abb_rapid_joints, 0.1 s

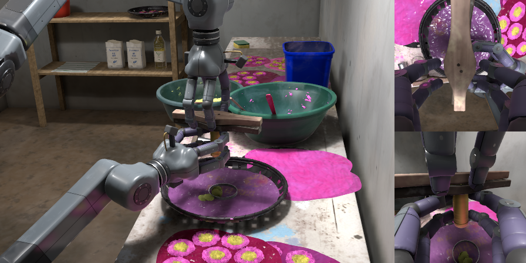R joints 12 -2 -54 106 12 -21 87, 580 325 904, 53 85 6, 85 -53 0, 24, tips 21 -21 175, 22 23 175, -22 23 175, -22 -21 174. L joints -22 129 19 98 -56 78 -82, 566 331 958, 0 0 -100, -17 -98 0, 69, tips 22 44 172, 22 -45 173, -22 -44 173, -22 44 172. Torso joints 482. Camera 749 -736 1380, -18 90 -39, 98 18 -4
T_ROB_R: MoveAbsJ [11.6,-2.0,-53.5,105.6,12.3,-20.6,87.1], vmax, fine, tool0;
T_ROB_R: g_MoveTo 24.0;
T_ROB_R: Set_thumb [21.3,-20.5,174.9];
T_ROB_R: Set_index [22.1,22.7,174.8];
T_ROB_R: Set_middle [-22.1,22.6,174.9];
T_ROB_R: Set_ring [-22.1,-20.6,174.1];
T_ROB_L: MoveAbsJ [-21.9,128.5,18.6,98.3,-55.5,78.3,-81.5], vmax, fine, tool0;
T_ROB_L: g_MoveTo 68.9;
T_ROB_L: Set_thumb [22.0,43.5,172.2];
T_ROB_L: Set_index [22.1,-44.6,173.1];
T_ROB_L: Set_middle [-22.1,-44.4,172.9];
T_ROB_L: Set_ring [-22.1,43.9,172.5];
Set_torso [481.8];

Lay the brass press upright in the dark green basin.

T_ROB_R: MoveAbsJ [11.5,-2.0,-53.5,105.6,12.3,-20.6,87.1], vmax, fine, tool0;
T_ROB_R: g_MoveTo 9.4;
T_ROB_R: Set_thumb [22.1,8.3,160.4];
T_ROB_R: Set_index [22.1,-18.1,153.5];
T_ROB_R: Set_middle [-22.1,-17.4,154.5];
T_ROB_R: Set_ring [-22.1,18.4,153.3];
T_ROB_L: MoveAbsJ [-22.6,128.1,18.1,99.2,-56.3,76.7,-81.0], vmax, fine, tool0;
T_ROB_L: g_MoveTo 68.8;
T_ROB_L: Set_thumb [22.1,43.6,172.2];
T_ROB_L: Set_index [22.1,-44.4,173.4];
T_ROB_L: Set_middle [-22.1,-44.1,172.9];
T_ROB_L: Set_ring [-22.1,43.9,172.4];
